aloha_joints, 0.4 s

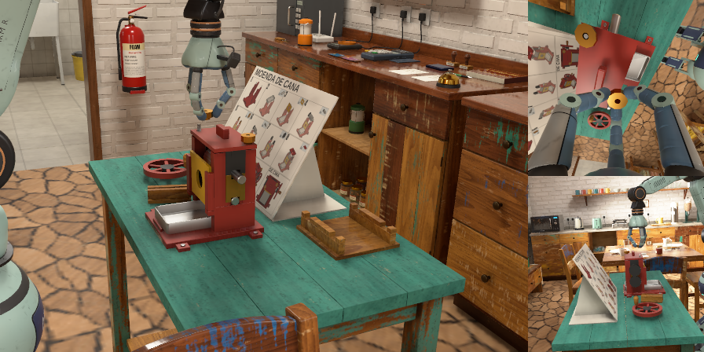R joints -21 5 99 -4 66 -145, 404 151 246, 0 0 -100, -98 22 0, 23, tips 0 -18 146, 18 10 146, -16 10 146. Torso joints 206. Base. Camera 27 -997 540, 38 86 -34, 92 -40 2
[-0.368, 0.093, 1.722, -0.066, 1.157, -2.529, 0.16, 0.000, -0.018, 0.146, 0.018, 0.010, 0.146, -0.016, 0.010, 0.146, 0.206, 0.000, 0.000, 0.000]

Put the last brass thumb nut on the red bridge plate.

[-0.451, 0.141, 1.680, -0.074, 1.156, -2.812, 0.06, 0.000, -0.008, 0.142, 0.005, 0.003, 0.140, -0.004, 0.003, 0.140, 0.206, 0.000, 0.000, 0.000]
